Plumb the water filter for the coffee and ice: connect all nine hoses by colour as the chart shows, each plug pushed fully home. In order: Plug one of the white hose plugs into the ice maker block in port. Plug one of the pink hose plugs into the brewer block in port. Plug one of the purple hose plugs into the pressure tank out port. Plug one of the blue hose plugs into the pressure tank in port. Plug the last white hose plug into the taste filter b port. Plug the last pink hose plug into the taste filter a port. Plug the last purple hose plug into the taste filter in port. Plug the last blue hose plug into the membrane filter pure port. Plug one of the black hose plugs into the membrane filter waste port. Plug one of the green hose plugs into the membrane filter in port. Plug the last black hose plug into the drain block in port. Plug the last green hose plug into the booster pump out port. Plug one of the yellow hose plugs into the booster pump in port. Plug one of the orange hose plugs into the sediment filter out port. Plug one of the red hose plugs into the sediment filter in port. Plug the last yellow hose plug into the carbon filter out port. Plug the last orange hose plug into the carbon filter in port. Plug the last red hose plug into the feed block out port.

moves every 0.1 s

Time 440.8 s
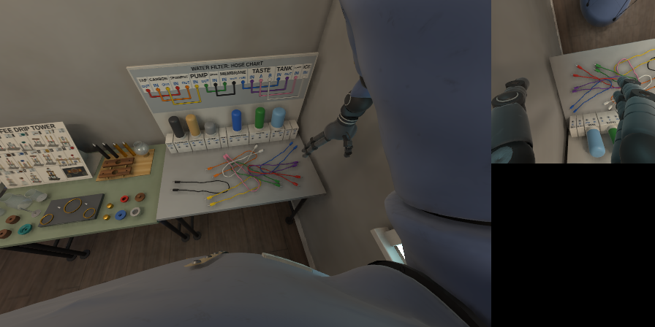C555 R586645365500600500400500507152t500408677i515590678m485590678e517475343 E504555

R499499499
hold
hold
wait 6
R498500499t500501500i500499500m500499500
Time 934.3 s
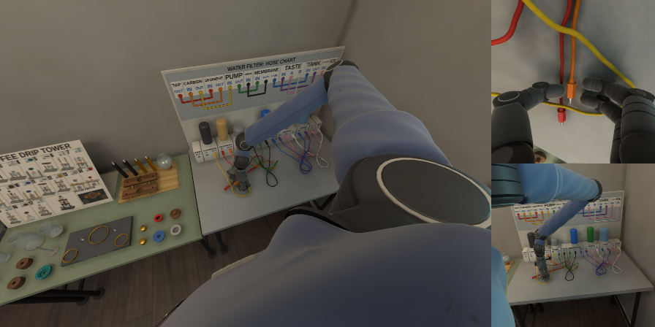C552 R484723384486599510571517432026t500475659i515524660m485523660e582571398 E466552

R500504499
R500504499
R500504499
R500498499
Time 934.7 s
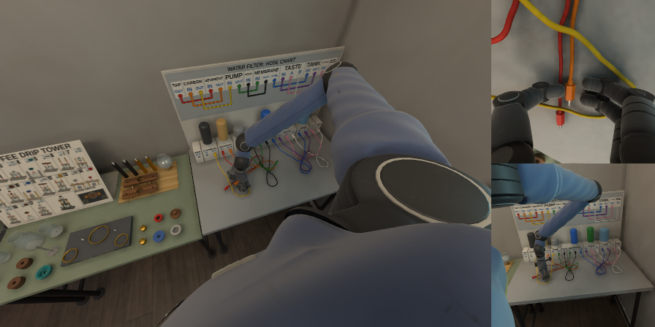C552 R484724384486599510571516432025t500475659i515523659m485523659e581572398 E466552

hold
hold
hold
hold
hold
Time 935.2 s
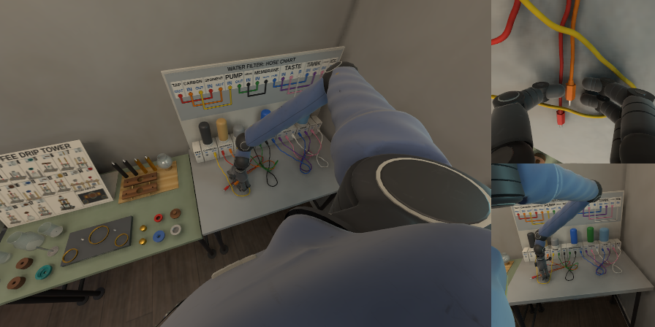C552 R484724384486599510571517432026t500475659i515523660m485523660e582572398 E466552

R502498496501498500500
R506498493501495500500
R507498492500494501500
R507498492500495501500
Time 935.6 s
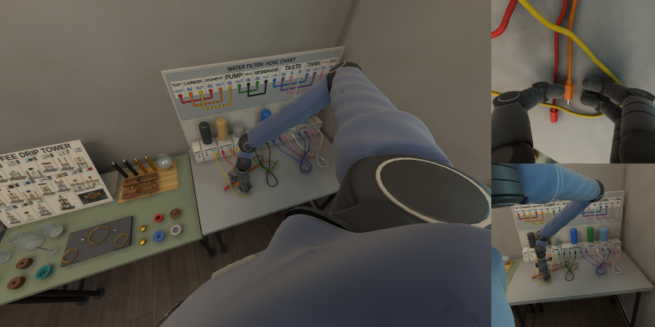C552 R487723382485598509575518437026t500475659i515523660m485523660e584572397 E466552

R507499492500495500500
R507499493500495500500
R504499496500497500500
hold
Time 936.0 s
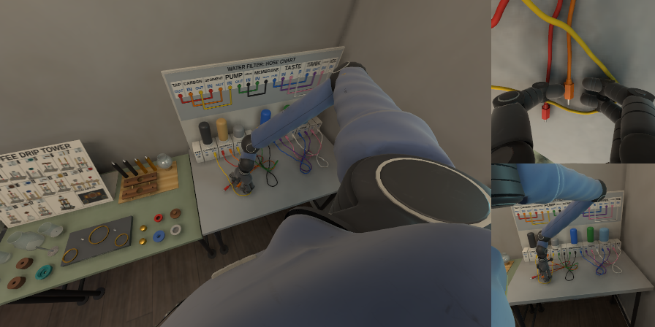C552 R489724380484598508579518441026t500475659i515523660m485523660e587571396 E466552

R500499498
hold
hold
hold
R500498499
hold
hold
R500499499
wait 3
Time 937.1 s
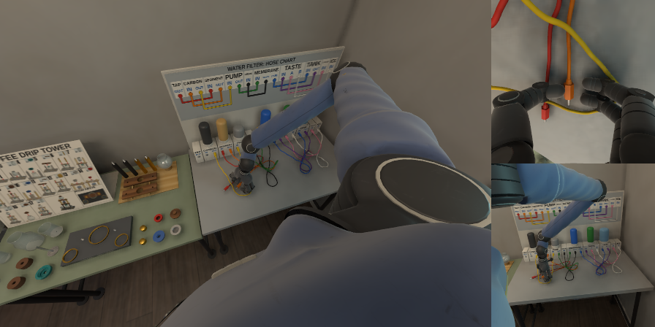C552 R489724380484598508579518441026t500475659i515523660m485523660e588571396 E466552

R500498500499497498500
R499498502498493495500
R499498503497490494500e490502503
R498497503496489493500e489507502
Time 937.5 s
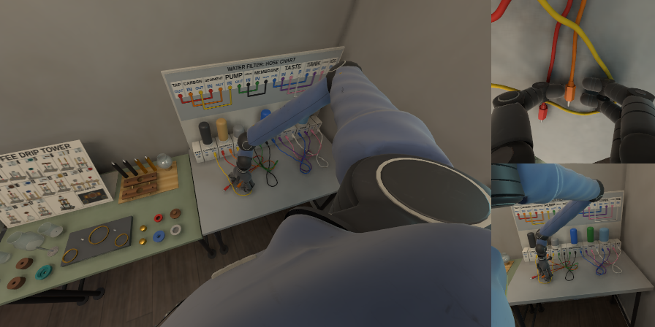C552 R489723381490599503586510450026t500475659i515523660m485523660e584571397 E466552

R499497503496489493500
R498498503496489493500
R498499503497491495500
R499501501499496497500
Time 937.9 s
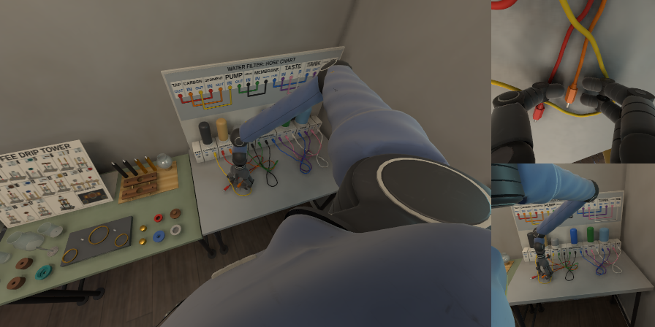C552 R489723382498600497593500463026t500475659i515523660m485523660e577571399 E466552

R500503499
R500504498
R500504499
R500498499
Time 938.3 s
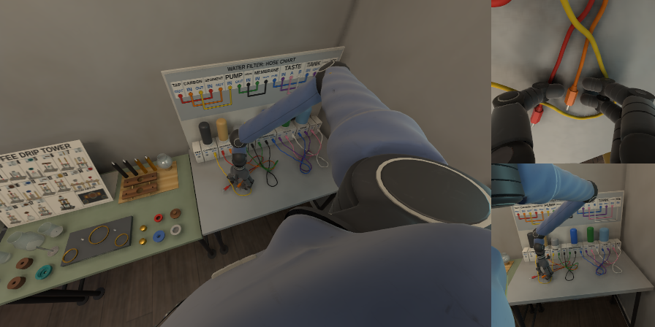C552 R489725383499600498593500463025t500475658i515523660m485523660e575572400 E466552

R500498499
hold
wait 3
Rt500501500i500498500m500498500
Rt500505500i500495500m500495500
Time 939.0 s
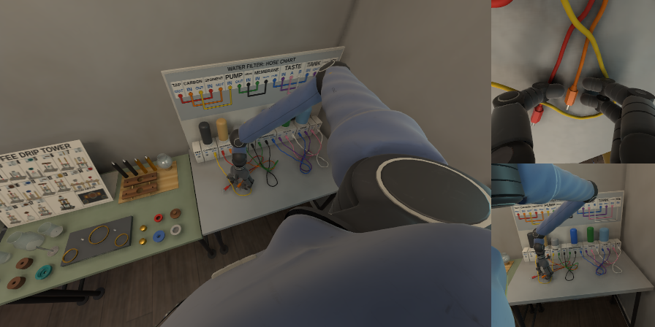C552 R489725383499600498593500463025t500475658i515523660m485523660e576572399 E466552

hold
Ri500495500m500495500
Rt500503500i500495500m500495500
Rt500503500i500495500m500495500
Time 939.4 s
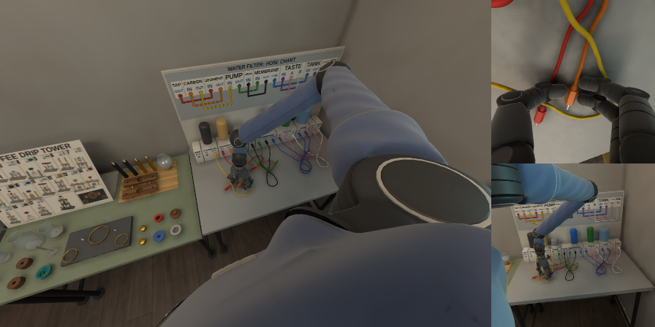C552 R489725383499600498593500463015t500479659i515517660m485517660e576572399 E466552

Rt500504500i500495500m500495500
Rt500499500i500495500m500495500
Ri500495500m500501500
R500501499i500494499
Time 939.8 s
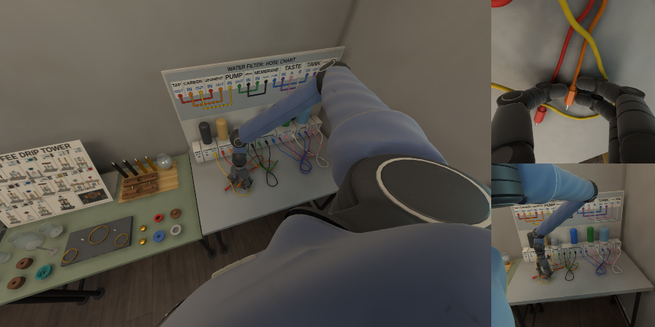C552 R489725383499600498593500463011t500480659i515514661m485513661e576572399 E466552

Ri500494499
Ri500495500
R499501499t500501500i500495500
Ri500495500m500499500
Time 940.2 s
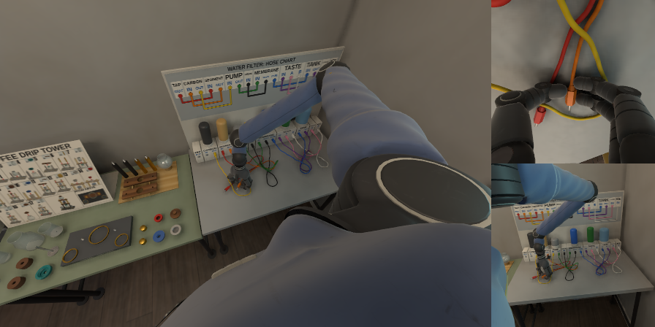C552 R489725383499600498593500463011t500479659i515509660m485516660e576572399 E466552

Ri500495500
Rt500506498i500497498m500497498
Ri500497498m500496498
Rt500507498
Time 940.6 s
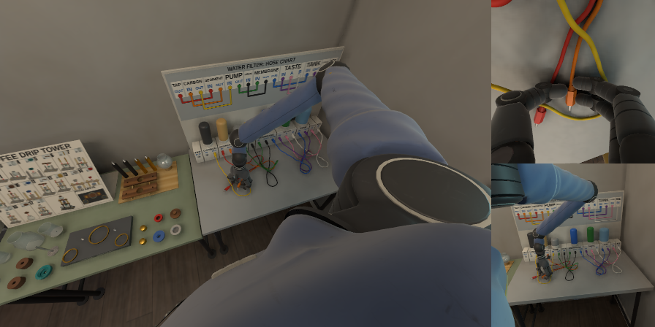C552 R489725383499600498593500463010t500479659i515508660m485515660e575572400 E466552

Ri500496498
hold
Rt500507497i500494498m500495498
R500500498
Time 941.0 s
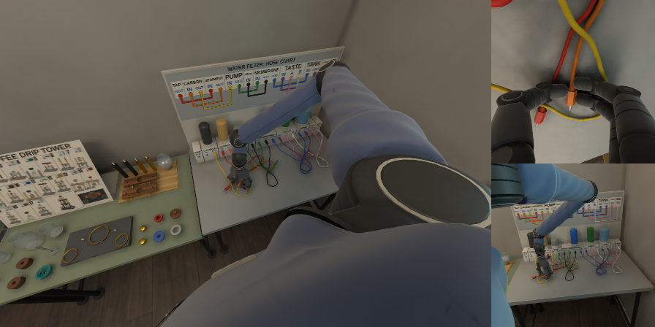C552 R489725383499600498593500463009t500480659i515509660m485515660e576572399 E466552

R499490499500502500500
R496476499500506501500t500508496i500493497m500494498
R492467501501516502500t500509496m500493497
R489466503502526502500i500492496
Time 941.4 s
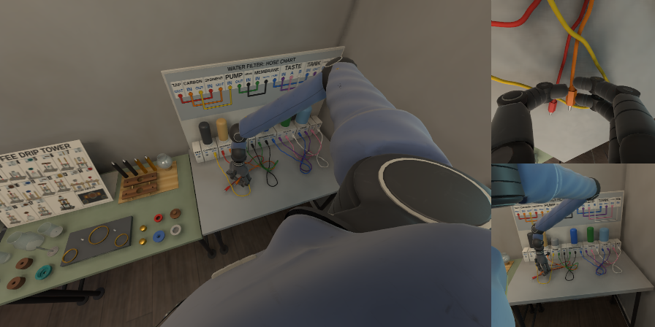C552 R487714383497600499585503447008t500481659i515509661m485514660e579569399 E466552

R486470504502530502500t500510495m500492496e503492500
R485473504502532502500i500491495e498492501
R484475504503533502500t500511494m500491496e496493502
R484477504503532501500
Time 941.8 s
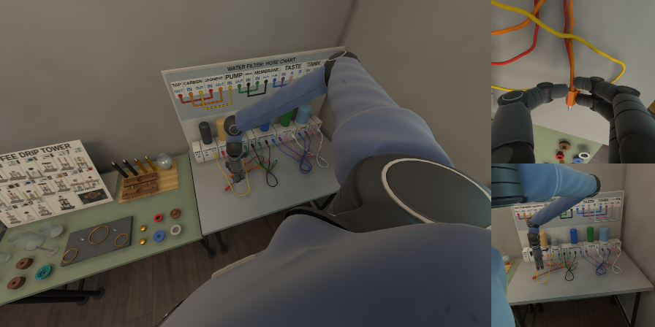C552 R481704386494600505554507416007t500481659i515508661m485514660e579565399 E466552

R481481505503532501500t500512494i500490495
R478486506504533500500
R476493507504532500500t500513493i500489494m500490495
R473497508504532500500e463505506
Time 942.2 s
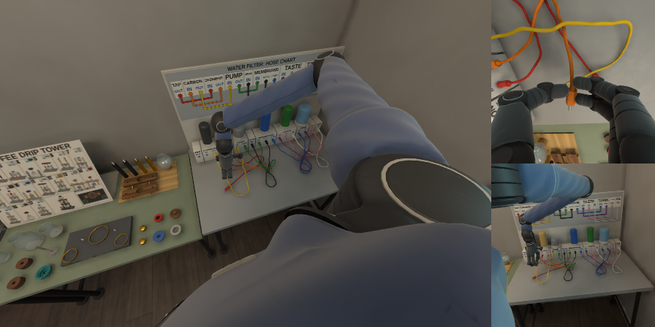C552 R472698389497599512507512401007t500482659i515508661m485514660e569566402 E466552

R472500509504533499500t500514493i500488493m500489495e456505506
R471500509504533498500e453506505
R472501508504532498500t500515492i500487493m500488494e451504503
R471501509504533498500e446493503
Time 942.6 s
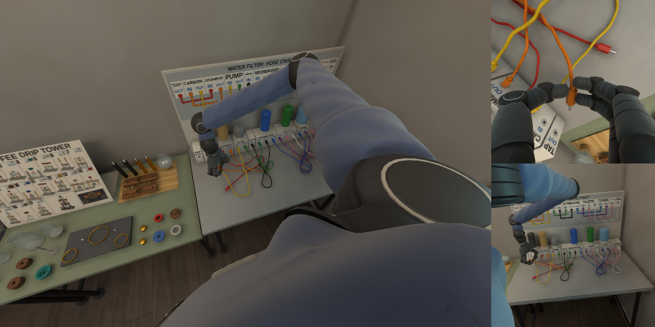C552 R458700394507598516453518414006t500482659i515508661m485514660e549567404 E466552

R471501509503533498500t500515491i500486492m500487493e440483501
R472501510503532497500e440484498
R473502513503532497500e443489495
R475505516503532496500e452501493
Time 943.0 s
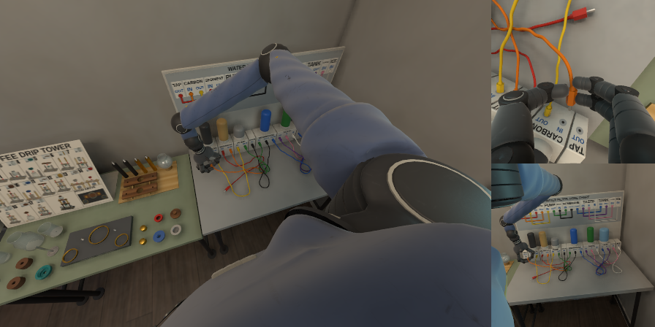C552 R448701399518597514421523443006t500482659i515508661m485514660e524561403 E466552

R478512525503525496500e457515491
R481521535502516495500e460522489
R486522533502508496500e465522489
R489516526502503498500
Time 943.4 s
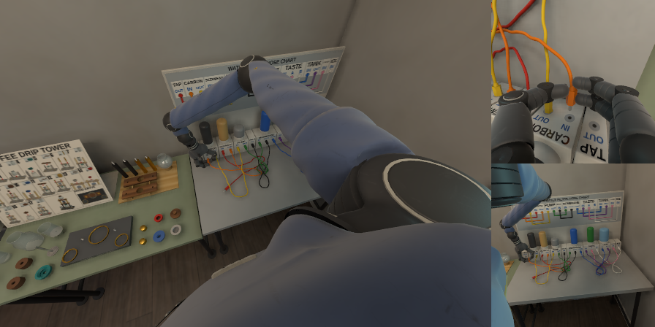C552 R440709413528595510410530467006t500482659i515508661m485514660e507568399 E466552

R495508514502500499500
R499502504
hold
Rt500514492i500488493m500488494
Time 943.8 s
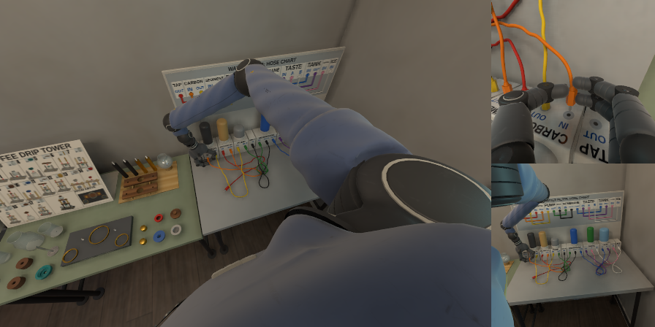C552 R439712417529595512411531468006t500482659i515508661m485514660e504570398 E466552

Rt500512494i500490494m500490496
R499499500
R499498502500499500500
R499497504499499500500
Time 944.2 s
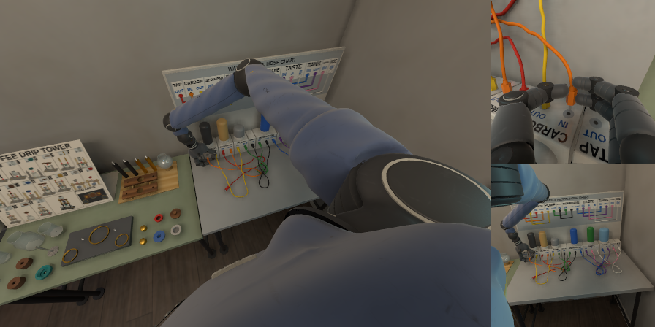C552 R438712418529595512411531467007t500482659i515508661m485514661e504570398 E466552

R499497505t500514492i500488493m500488494
R499498504t500515491i500487492m500487493
R499498503t500516490i500486491m500486492
R498498504
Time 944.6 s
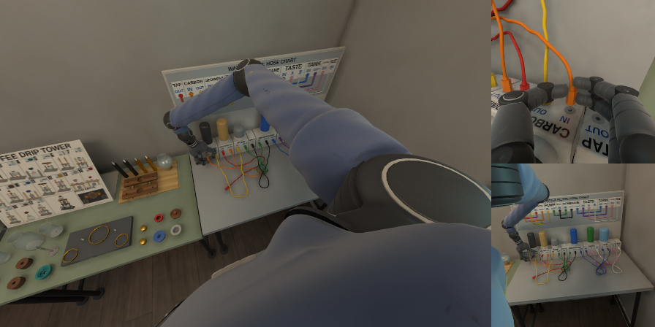C552 R438712420529595511411531467006t500482659i515508661m485514661e503570397 E466552

R498498504t500515491i500487492m500487493
R498498504t500514492i500488493m500488494
R498498505t500515491i500487491m500487493
R498499506500501500500t500516491i500486491
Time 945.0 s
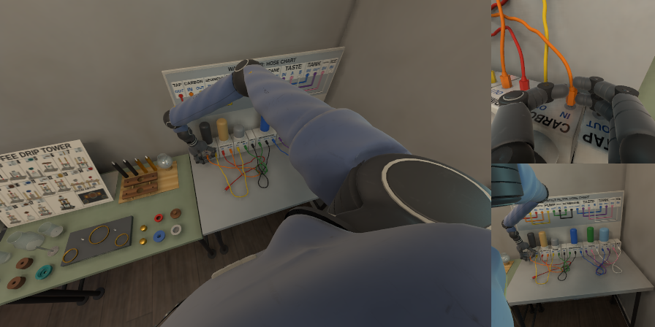C552 R437712422529595511411531467006t500482659i515508662m485514661e502570397 E466552

R497499505499502500500m500486493
R497498506
R497498507500501500500
R496498508500501500500
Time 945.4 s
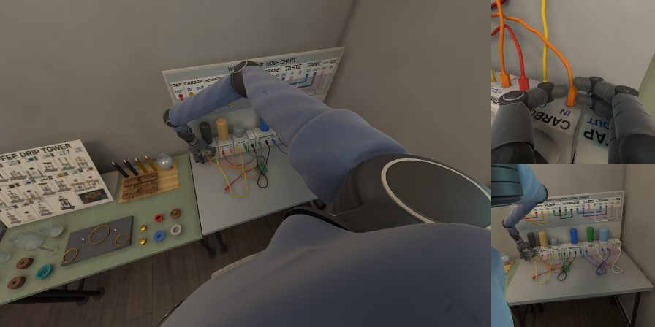C552 R436712425529595510410531468006t500482659i515508662m485514661e501571397 E466552

R496498508
R497498506500501500500
hold
hold
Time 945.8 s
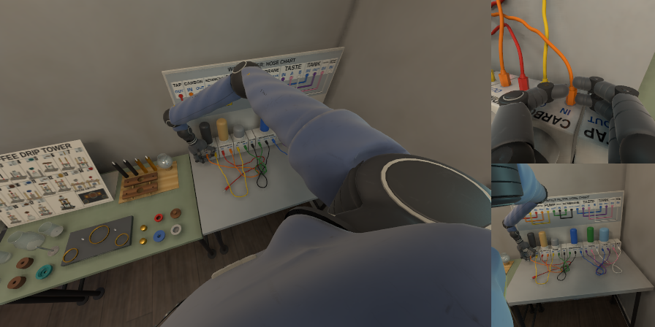C552 R436712425529595510410531468006t500482659i515508662m485514661e500571397 E466552

R499498501t500515492i500488492m500488494
R501498497t500507495i500498495m500496496
Rt500497500i500510498m500505499
R500498497t500493501i500512498m500509499
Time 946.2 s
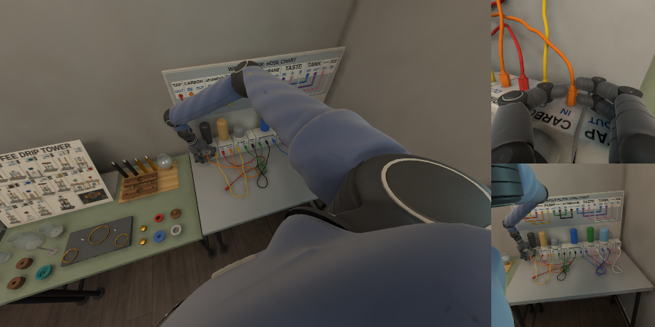C552 R437712424529595510410531469012t500481659i515513660m485516660e502571397 E466552

Rt500492501i500514499m500509500
Rt500493501i500509501m500508501
R500498497t500498499m500503500
R500496496i500501500
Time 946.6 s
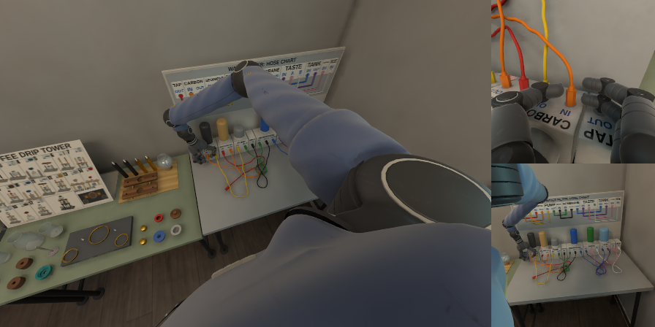C552 R437712423529595509410531469028t500474659i515524660m485525660e502571397 E466552

R498486491t500502499m500499500
R498475483500499500500t500501500e498476502
R504473468500493500500e505467505
R511476458499487501500e515471507
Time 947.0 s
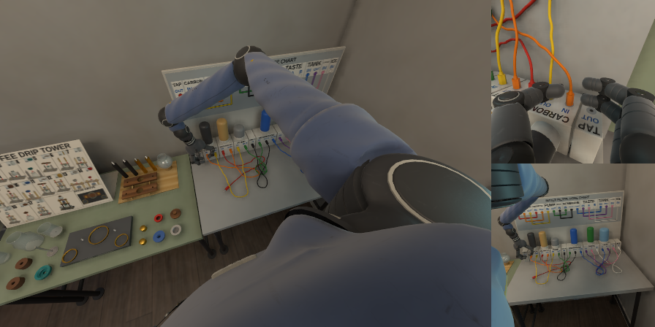C552 R438702413528595512412530462026t500475659i515524660m485524660e504560398 E466552

R517485461498478502500
R517491472498471503500
R520498477497468503500e536498508
R519498480496469502500e536499507
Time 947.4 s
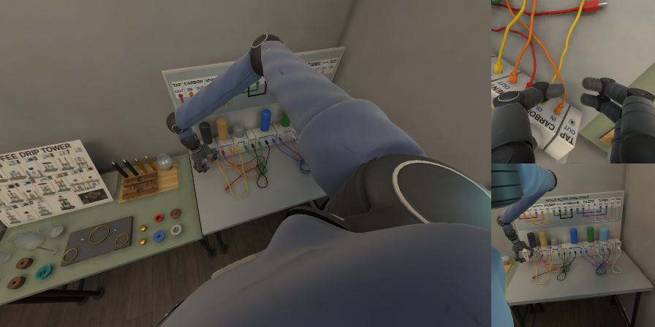C552 R445700402517597519436525427026t500475659i515524660m485524660e517554402 E466552

R520499480496468502500e535494506
R520499479496468502500e536492506
R519499480496469502500
R520499481496469502500e543502504
